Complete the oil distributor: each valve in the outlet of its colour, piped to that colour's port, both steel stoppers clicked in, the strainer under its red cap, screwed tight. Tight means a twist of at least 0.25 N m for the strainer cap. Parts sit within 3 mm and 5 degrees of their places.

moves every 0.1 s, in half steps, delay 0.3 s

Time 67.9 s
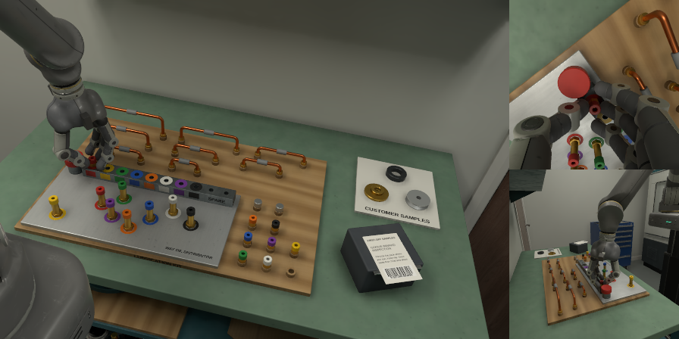C541 R421671447508599507575489565014t500481676i530509677m500518679r470507677e392527382

Rt500496500i500510501m500503499r500512501
Rt500498500r500510501
hold
R500498500i500502500
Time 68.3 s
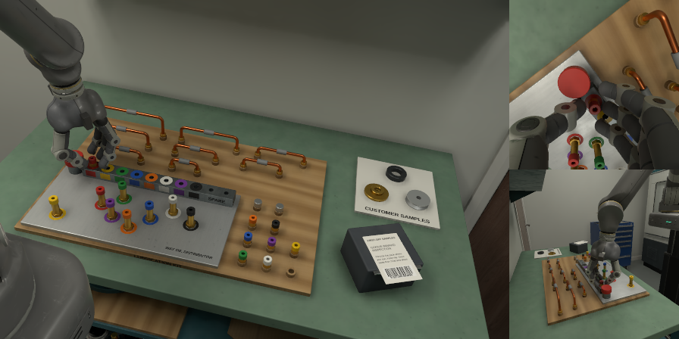C541 R421671447508599507575489565025t500475676i530519677m500523678r470518677e392527382

R500492500
R502482499
R504472498
R510466497
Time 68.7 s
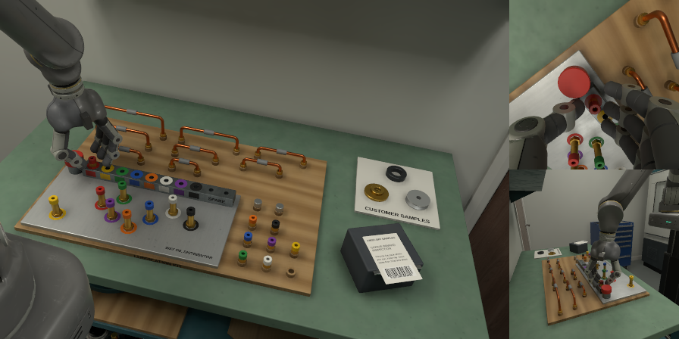C541 R421670447508599507575489565025t500475676i530523678m500523678r470522678e392527382

R530472488
R550480479
R571486471
R583490464e546476500
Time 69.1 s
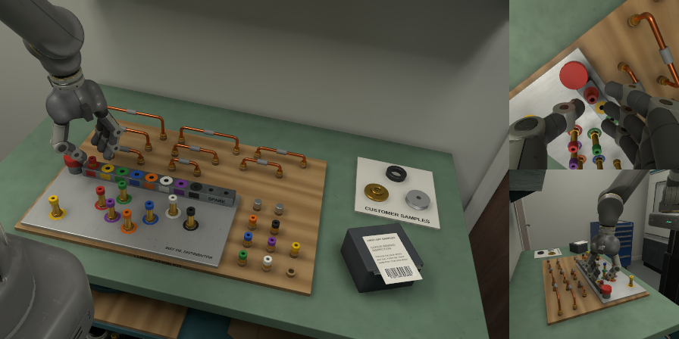C541 R423664447508599507575489565025t500475676i530523678m500523678r470522678e393523380

R592492459e552478503
R594492460e559478504
R595496462498500501500e564482504
R594500460
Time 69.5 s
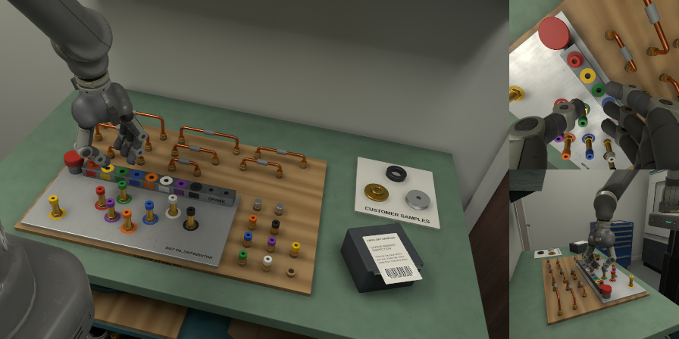C541 R439661440508599507575489565025t500475676i530523678m500523678r470522678e401518379

R594500460
R594498460
R594498460498500501500
R593500461
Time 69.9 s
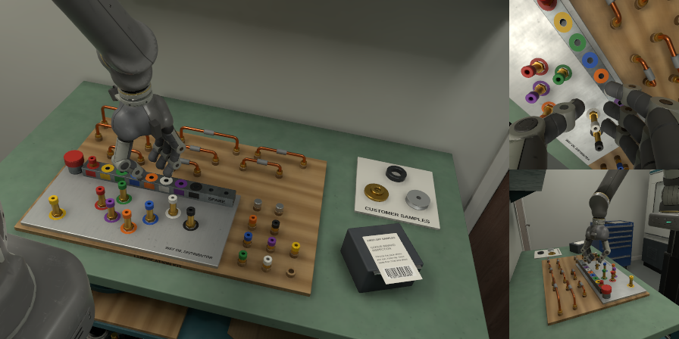C541 R460661431507600506575490565025t500475676i530523678m500523678r470522678e416513380

R593502461
R594504460
R594508460
R594512460498500501500e568512504
